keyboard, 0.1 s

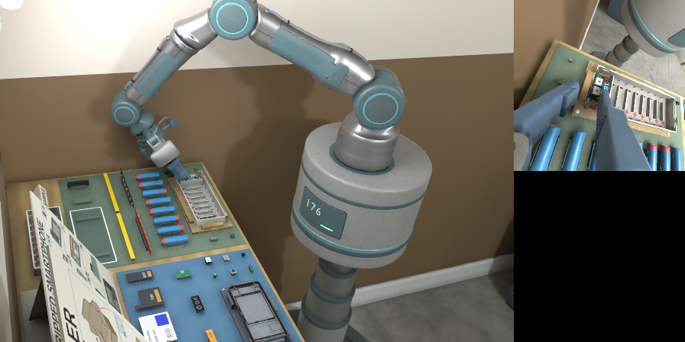R -95 920 1331, 60 80 6, 37 -21 -90, 34. Base. Camera 958, 7 55 83, 99 -13 0

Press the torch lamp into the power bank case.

> r2 s1
